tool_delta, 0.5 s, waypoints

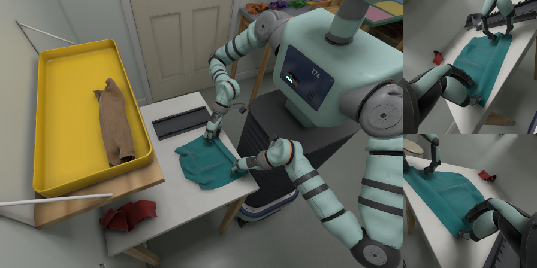R 72 682 487, 10 99 -9, -70 0 -72, 26, tips 13 20 104, 18 59 105, 4 58 105. L 171 683 343, -1 99 13, 100 0 8, 26, tips 13 -20 105, 18 -59 105, 3 -59 105. Base. Camera 709, 2 80 59, 100 -3 0

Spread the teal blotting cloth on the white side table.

R499500513500500500499t500499500i500499500m500500500 L498500513500500500501t500500500i500500500m500501500 B500500500
